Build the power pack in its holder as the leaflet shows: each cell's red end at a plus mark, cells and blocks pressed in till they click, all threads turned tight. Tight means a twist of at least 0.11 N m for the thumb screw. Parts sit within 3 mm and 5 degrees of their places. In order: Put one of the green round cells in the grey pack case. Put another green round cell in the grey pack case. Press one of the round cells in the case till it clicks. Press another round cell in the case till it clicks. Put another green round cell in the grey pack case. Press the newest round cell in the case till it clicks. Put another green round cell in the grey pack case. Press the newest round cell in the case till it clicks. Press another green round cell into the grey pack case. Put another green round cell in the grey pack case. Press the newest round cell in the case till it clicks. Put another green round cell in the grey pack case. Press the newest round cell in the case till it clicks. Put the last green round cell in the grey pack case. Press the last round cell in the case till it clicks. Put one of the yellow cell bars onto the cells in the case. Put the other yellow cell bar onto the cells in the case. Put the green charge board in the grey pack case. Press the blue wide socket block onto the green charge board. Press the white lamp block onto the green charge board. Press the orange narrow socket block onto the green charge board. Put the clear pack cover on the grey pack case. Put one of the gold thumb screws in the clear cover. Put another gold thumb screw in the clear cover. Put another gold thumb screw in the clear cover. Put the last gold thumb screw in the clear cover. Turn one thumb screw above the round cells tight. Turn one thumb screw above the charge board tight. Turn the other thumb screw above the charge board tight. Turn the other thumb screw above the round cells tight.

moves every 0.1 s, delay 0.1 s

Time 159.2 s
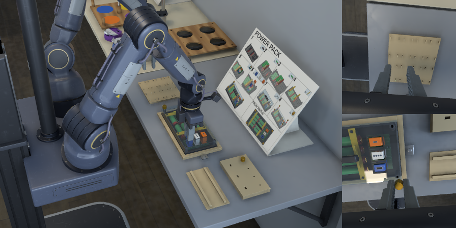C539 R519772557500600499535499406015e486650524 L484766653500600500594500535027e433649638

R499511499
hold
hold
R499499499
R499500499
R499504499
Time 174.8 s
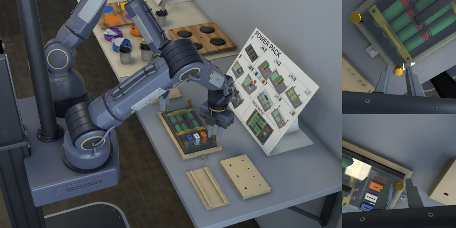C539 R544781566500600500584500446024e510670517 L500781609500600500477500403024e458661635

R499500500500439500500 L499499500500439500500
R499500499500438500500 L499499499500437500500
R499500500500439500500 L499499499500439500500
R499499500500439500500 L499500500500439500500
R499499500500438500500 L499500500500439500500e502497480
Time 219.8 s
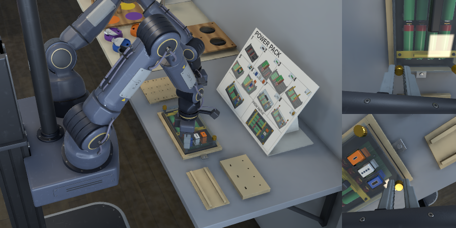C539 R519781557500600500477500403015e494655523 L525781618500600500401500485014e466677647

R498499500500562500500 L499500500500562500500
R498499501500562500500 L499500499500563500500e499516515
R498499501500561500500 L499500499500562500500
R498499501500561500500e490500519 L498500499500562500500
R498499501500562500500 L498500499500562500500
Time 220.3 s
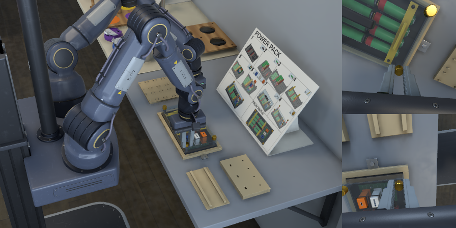C539 R519781557500600500402500478015e488654534 L525781618500600500444500583014e466684654

R499499501500560500500 L498500499500560501500
R499499501500554500500 L499500499500554501500
R499499501500545500500 L499500499500545500500
R499499501500531500500 L499500500500532500500e499510507
R500499501500521500500 L499500500500521500500
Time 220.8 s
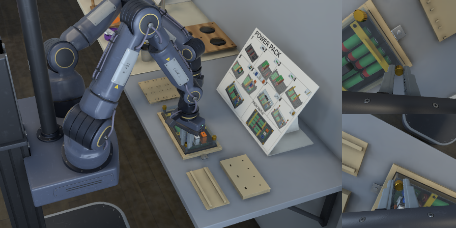C539 R519781557500600500426500567015e482654544 L524781618500600500535500594014e466689658

R500499500500510500500 L499500500500510500500
R499499500 L499500500500504500500
hold
hold
R499499500500500499510 L499500500500500500510
R499499500500500499509
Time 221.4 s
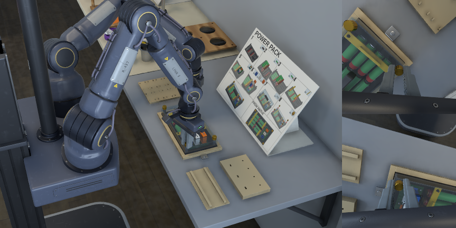C539 R519781557500600500435500576015e481654546 L524781618500600500547500588014e465691659

hold
hold
R499499499500496500500 L499499499500495500500
R499499499500475500500 L499499499500475500500e501499499
R499500499500452500500 L500499499500453500500
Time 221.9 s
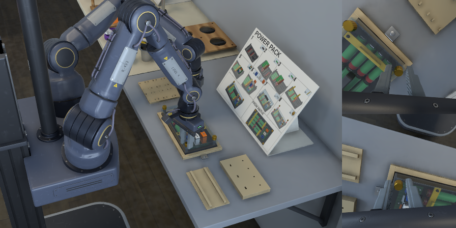C539 R519781557500600500434500575024e481654546 L524781618500600500545500589024e465691659

R500500499500441500500 L500499499500441500500
R500500500500439501500 L499499499500438500500
R500499500500438501500 L499498499500437500500e501489491
R499499499500438500500 L499499499500438500500
R499499499501439500500 L499499500501439500500
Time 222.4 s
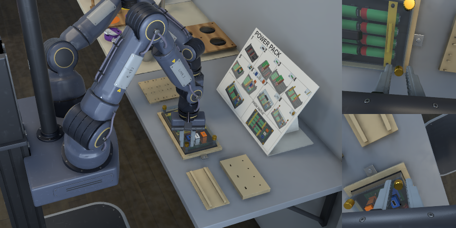C539 R519781557500600500401500485024e487654536 L524781618500600500450500587024e466686656

R499499500500438500500 L499499500501438500500
R499499500500438500500 L500499499500438500500
R499500500500439500500 L500499500500439500500e502491489
R499500499500440500500 L499499500500439500500
R499499499500439500500 L499499499500438500500
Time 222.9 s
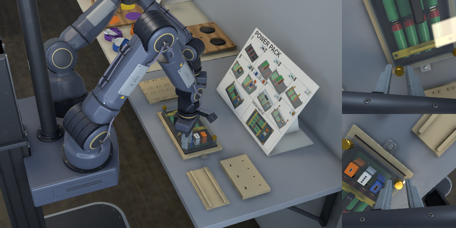C539 R519781557500600500470500405024e493655526 L525781618500600500400500494024e466680649

R499499499500438500500 L499499499500438500500
R499500500500438500500 L499499500500438500500
R499500500500439500500 L499500500500439500500
R499499500500439500500 L499499499500438500500e503492485
R499499500500439500500 L499499500500438500500
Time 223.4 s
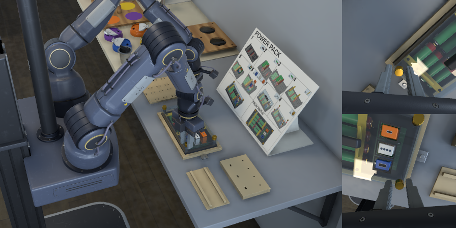C539 R519781557500600500572500431024e499658516 L524781618500600500462500408024e467674641

R499500500500438500500 L499499500500438500500
R499500500500438500500 L499499500500438500500
R499499499500438500500e512513483 L499499499500438500500
R499499499500438500500 L499499500500438500500
R500500500500438500500 L499500500500438500500
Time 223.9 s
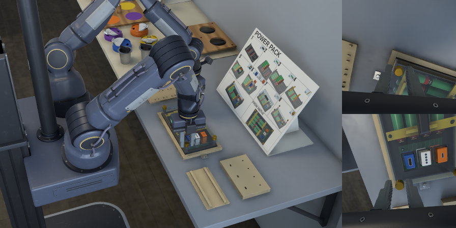C539 R519781557500600500594500534024e504663508 L524781618500600500566500425024e468669631

R499500501500439500500 L499500500500439500500
R499499500500439500500 L499499500500439500500
R499499499500437500500 L499499500500438500500e503498480
R499500500500439500500 L499499500500439500500
R499500501501438500500 L499500500500438500500
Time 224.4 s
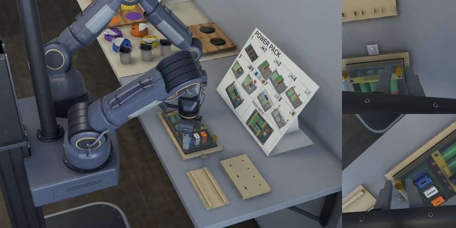C539 R519781557500600500511500599024e508669501 L524781618500600500596500526024e469666620

R499499500501438500500 L499499500500438500500
R499499499500438500500 L499499500501438500500
R499500500500442499485 L499499500501442500484
R499500500500463500500 L499499500500464500500e503503479
R498499500500485500500 L499500500500485500500
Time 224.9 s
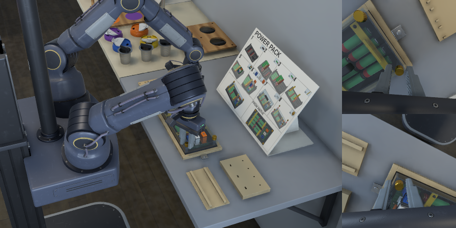C539 R519781557500600500417500555024e511674495 L524781618500600500520500598024e470666607

R499499501
hold
hold
R499499501500504500500 L499500500500505500500
R499499501500525500500e499498502 L499500500500525500500
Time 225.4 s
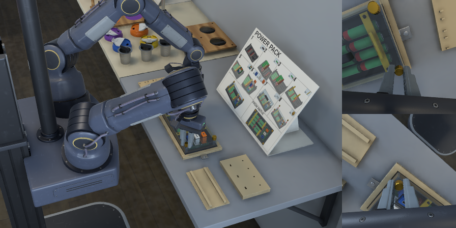C539 R519781557500600500410500544015e512675495 L524781618500600500508500600015e471667604

R499499501500547500500 L499500500500548500500
R499499501500559500500 L499500500500560500500
R499499501500563500500 L499500500499563500500
R499499500500563499500 L499500500499562500500
R500499500500562499500 L499500500499561500500
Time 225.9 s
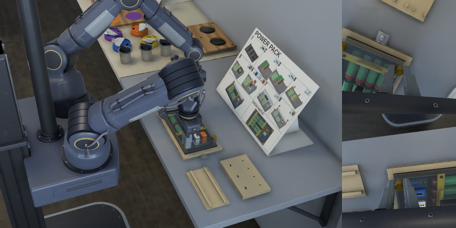C539 R519781557500600500478500598015e510671498 L524781618500600501583500556015e470666612

R500499500500562500500e494491511 L499500500499562500500
R500499500500562500500 L499500500500562500500
R499499500500562500500 L499500500500562500500
R499499500500563500500 L499500500500563500500e498507527
R499499499500563500500 L499500500500563500500
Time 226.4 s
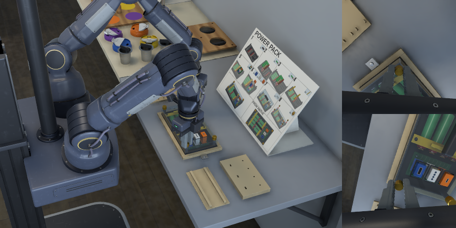C539 R519781557500600500585500553015e505664506 L524781618500600501580500440015e468668627

R499499499499562500500 L499500500499562500500
R498499499499562500500 L499500500499562500500
R498499499500561500500 L499500500500561500500
R499499499500562500500 L499500500500562500500
R499499499500563500500 L499500500500562500500
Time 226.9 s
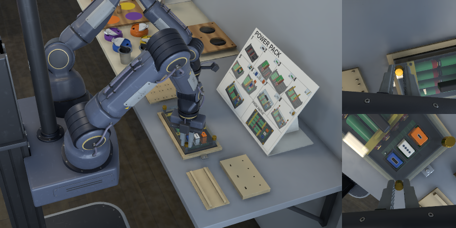C539 R519781557500600500590500457015e501660513 L524781618500600500492500400015e467671636

R498499499500563500500e492495515 L499500500500562500500
R498499500500562500500 L499500500500562500500
R498499500500562501500 L499500500500562500500
R498499500500562501500 L499500500500562500500
R498499500500562500500 L499500500500562500500
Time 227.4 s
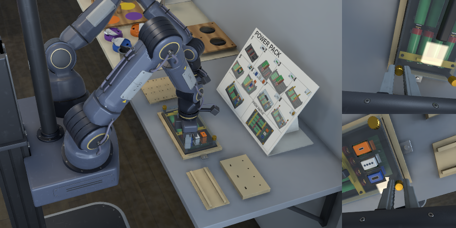C539 R519781557500600500499500400015e496656521 L524781618500600500407500463015e467676645

R498499500500562500500 L499500499500562500500e499515516
R498499500500561500500 L499500499500562500500
R498499500500562500500 L499500499500563500500
R498499500500562500500 L499500499499563500500
R499499500500561500500 L499500500499562500500
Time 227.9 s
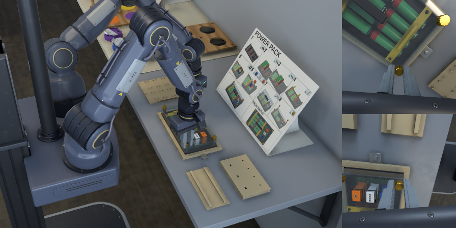C539 R519781557500600500410500456015e489654532 L524781618500600500426500568015e466683652

R499500500500563500500 L499500500500563500500
R499500500500562500500 L499500500500562500500e499515511
R499500500500554500500 L499500500500554500500
R499499499500545500500e493502514 L499500500500545500500
R499499499500532500500 L499500500500533500500
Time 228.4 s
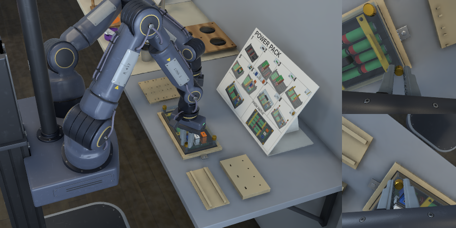C539 R519781557500600500418500557016e483654543 L524781618500600500522500598015e466689658

R499499499500521500500 L499499500500521499500e500509506
R499499500500511500500 L499499500500511500500
hold
hold
L499499500500500500510
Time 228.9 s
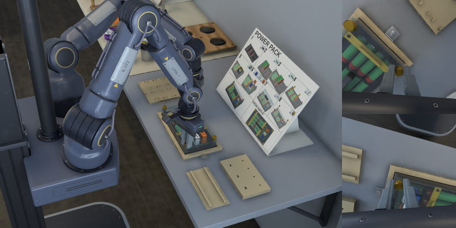C539 R519781557500600500435500576015e481654546 L524781618500600500547500588015e465692660

L499499500500500500509
R499499500500500500492
hold
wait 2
L500500499500496499500
L500500499500476499500
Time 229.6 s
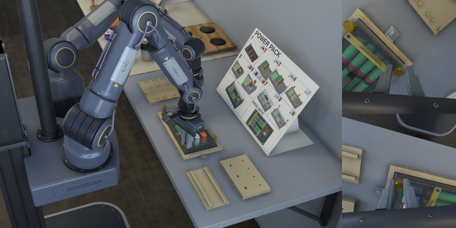C539 R519781557500600500435500576015e481654547 L524781618500600500547500588024e465692660

L499499499500453500500
L499499499500441500500
L499499499500439500500e502491492
L499499500500439500500
L499499500500439500500
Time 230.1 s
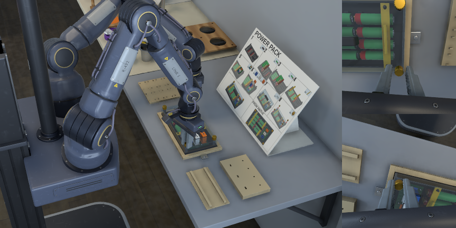C539 R519781557500600500435500576015e481654547 L524781618500600500462500593024e466687657

L499499499500438500500
L499499499500444500485
L499500500500463500500
L499499500500486500500
hold
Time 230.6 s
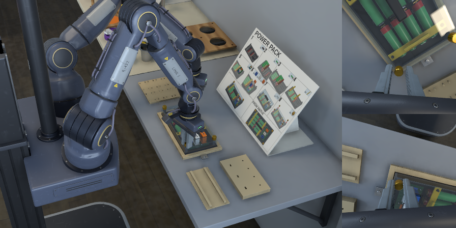C539 R519781557500600500435500576015e481654547 L524781618500600500405500530023e466682651

hold
hold
L499499500500504500500
L499499500500524500500
L499499500500545500500e500513510
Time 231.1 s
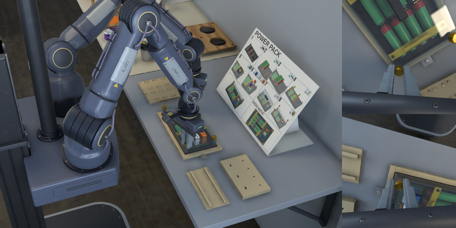C539 R519781557500600500435500576015e481654547 L524781618500600500406500535015e466682651

L499499500500556500500
L499500499500556500500
L499500500500552500500
L499500500500545500500
L500500500500533499500
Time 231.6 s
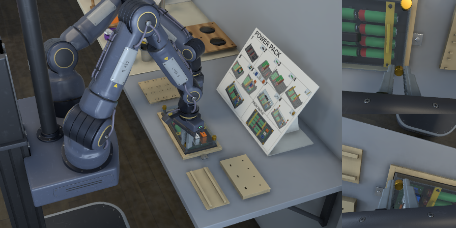C539 R519781557500600500436500576015e481654546 L524781618500600500471500596015e466687656

L499499500500522500500
L499499499500511500500e500506504
L499499500500504500500
hold
hold
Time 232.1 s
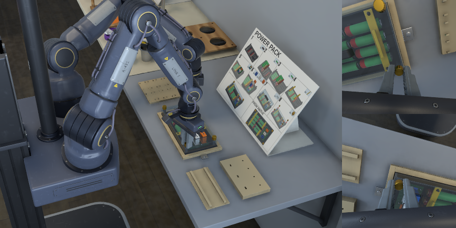C539 R519781557500600500435500576015e481654546 L524781618500600500499500600015e466690658

R499499500500500500510 L499499500500500500510
L499499500500500500509
hold
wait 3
R500499499500499500500 L499499499500499500500
R499497499500493500500 L499496499500492500500
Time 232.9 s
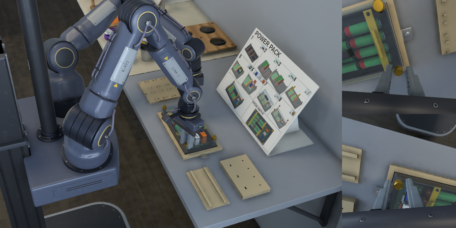C539 R519781557500600500435500576025e481654547 L524781618500600500499500600024e465690658

R499493499500485500500 L499491499500482500500
R499486499500472500500 L498483499500467500500
R500481498500462500535 L495477500500456500536
R501475493501455500500 L482471503500450500500
R501471485500452500500 L467467506500449500500
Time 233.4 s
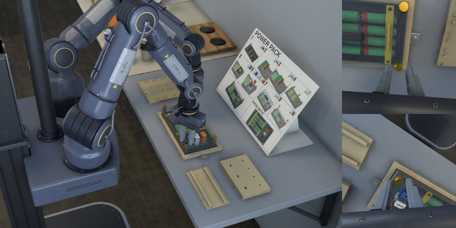C539 R519776557500600500412500548025e480651541 L524775618500600500457500590024e463683656

R503466475500452500500 L453467509500454500500
R505462467500452500500 L445466510500459500500
R505463464500457500500 L443468510500463501500e444462496
R504469467500464500500 L448471509500467501500e446468493
R504477476500473500500 L460479508500475501500
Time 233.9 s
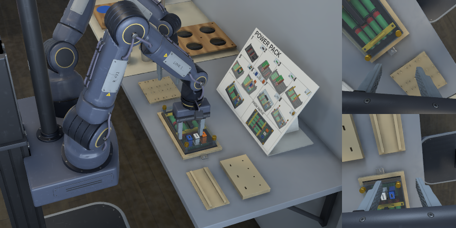C539 R521758544500600500406500466060e474644515 L501758623501600500405501532060e440661655

R503485485499483500500 L474486505500484501500
R501493494499492500500 L487494502500493501500
hold
L499499500
hold
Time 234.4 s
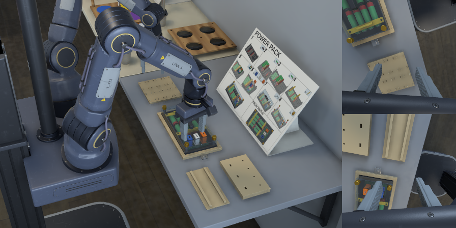C539 R522751537500600500420500441060e470642506 L489752625500600500400500506060e426654652

L499499500500500500500
hold
hold
hold
hold
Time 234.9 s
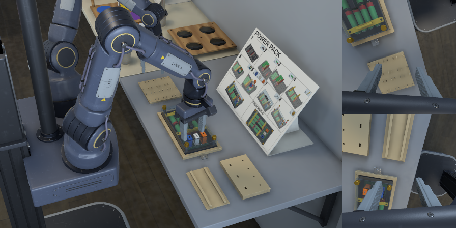C539 R522752537500600500419500441060e470642506 L489752626500600500400500506060e426654652

hold
hold
hold
hold
hold
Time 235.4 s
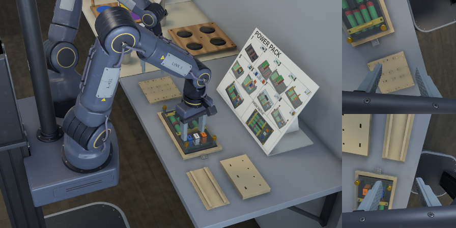C539 R522752537500600500419500441060e470642506 L489752626500600500400500506060e426654652

done
